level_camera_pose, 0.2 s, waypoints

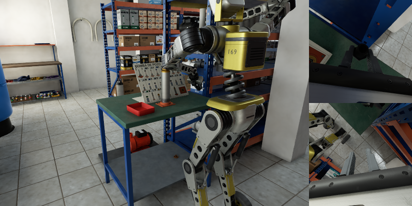R 487 87 1389, -11 99 0, 2 0 100, 28. L 340 352 1529, 41 71 58, 82 0 -58, 32. Base. Camera 426, -1 30 95, 100 2 0
R622522597489599500502500600028 L585588632541571558582500442032 B500500500

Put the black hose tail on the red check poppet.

L582582630541571558582500442026
